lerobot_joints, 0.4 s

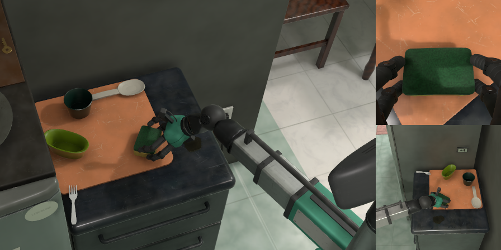R joints -65 99 80 29 -55 46, 294 770 42, -12 69 -71, 98 17 0, 81, tips 18 -49 147, 18 48 147, -18 51 147, -18 -51 147. Torso joints 707. Camera -666 344 1534, 57 19 -80, 40 -91 7
{"j1.pos": -65.4, "j2.pos": 99.2, "j3.pos": 80.3, "j4.pos": 29.2, "j5.pos": -54.6, "j6.pos": 45.9, "grip.pos": 65, "thumb_x.pos": 18.4, "thumb_y.pos": -49.4, "thumb_z.pos": 147.0, "index_x.pos": 18.4, "index_y.pos": 48.1, "index_z.pos": 146.8, "middle_x.pos": -18.4, "middle_y.pos": 51.1, "middle_z.pos": 146.6, "ring_x.pos": -18.4, "ring_y.pos": -51.0, "ring_z.pos": 146.6, "t1.pos": 706.8}

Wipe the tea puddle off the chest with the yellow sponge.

{"j1.pos": -65.4, "j2.pos": 99.1, "j3.pos": 80.2, "j4.pos": 29.2, "j5.pos": -54.6, "j6.pos": 45.9, "grip.pos": 54, "thumb_x.pos": 18.4, "thumb_y.pos": -47.4, "thumb_z.pos": 146.5, "index_x.pos": 18.4, "index_y.pos": 46.5, "index_z.pos": 146.8, "middle_x.pos": -18.4, "middle_y.pos": 46.6, "middle_z.pos": 146.5, "ring_x.pos": -18.4, "ring_y.pos": -47.5, "ring_z.pos": 146.5, "t1.pos": 706.8}
